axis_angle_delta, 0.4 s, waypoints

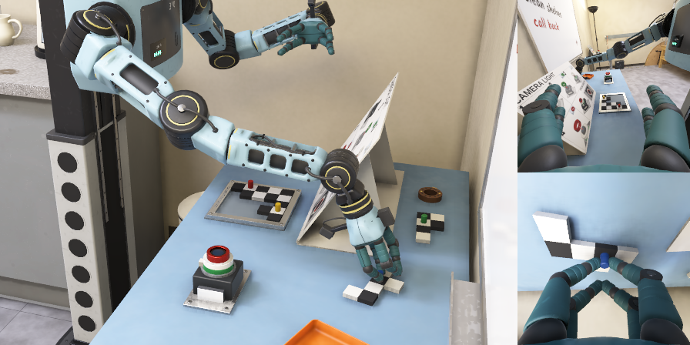R 720 -300 836, 48 0 -87, 0 100 0, 7, tips 18 -10 130, 19 13 130, -19 2 129, -19 -8 129. L 394 262 1094, 8 -99 -11, -99 -6 -11, 112, tips 19 66 131, 19 -66 131, -19 -66 131, -19 66 131. Base. Camera 820 -1391 1568, -28 85 -44, 95 32 1

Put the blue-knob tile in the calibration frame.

right position: -0.7 0.1 3.3; gripper: 0.0; thumb: 0.0 1.6 -0.8; index: 0.0 -2.7 -1.4; middle: 0.0 -2.1 -1.4; ring: 0.0 2.3 -1.4
left position: 0.0 0.0 0.0; rotation: 0.45 -0.89 0.04 0.1
